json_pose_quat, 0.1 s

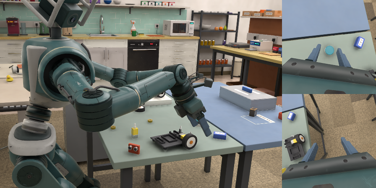R 459 -394 176, 51 1 -86, 2 -100 0, 76. L 693 35 90, 51 -19 -84, -34 -94 0, 52. Base. Camera -10 -1194 535, 30 92 -27, 95 -30 3
{"right": {"position": [0.459, -0.394, 0.176], "rotation": [0.001, -0.965, -0.011, -0.264], "gripper": 0.076}, "left": {"position": [0.693, 0.035, 0.090], "rotation": [0.052, 0.944, -0.165, 0.281], "gripper": 0.052}, "base": [0.000, 0.000, 0.000]}

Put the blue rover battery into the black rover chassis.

{"left": {"position": [0.692, 0.034, 0.091]}, "base": [0.000, 0.004, -0.074]}
